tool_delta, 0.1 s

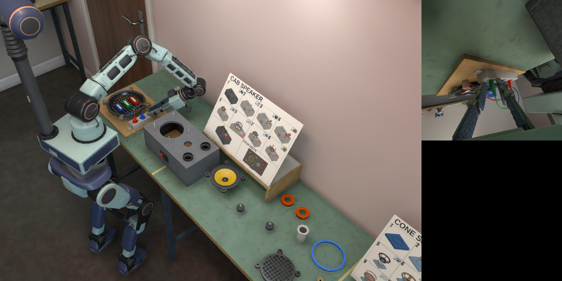R -279 1473 1607, -83 55 0, 0 0 -100, 30. Base. Camera 1532, 1 72 69, 100 -1 0

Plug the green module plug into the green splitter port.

R499500495500500500501
